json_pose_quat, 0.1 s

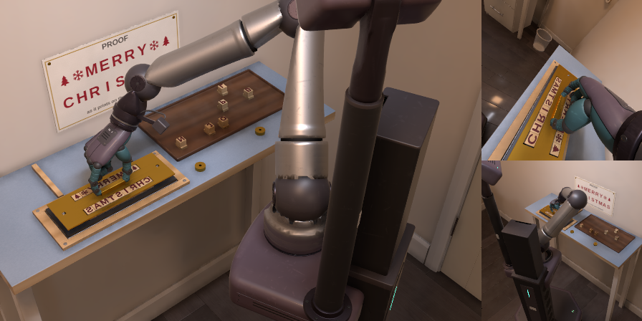R 468 69 45, -1 0 -100, 42 91 -1, 36, tips 15 12 124, 15 81 125, 7 45 63, -10 42 56, -22 42 51. Base. Camera -205 874 1013, 31 -68 -66, -90 -43 2
{"arm": {"position": [0.468, 0.069, 0.045], "rotation": [0.006, -0.216, -0.976, 0.001], "gripper": 0.036, "thumb": [0.015, 0.012, 0.124], "index": [0.015, 0.081, 0.125], "middle": [0.007, 0.045, 0.063], "ring": [-0.010, 0.042, 0.056], "little": [-0.022, 0.042, 0.051]}, "base": [0.000, 0.000, 0.000]}

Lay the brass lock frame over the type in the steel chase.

{"arm": {"position": [0.468, 0.069, 0.040], "gripper": 0.021, "thumb": [0.017, 0.043, 0.118], "index": [0.018, 0.051, 0.118]}}
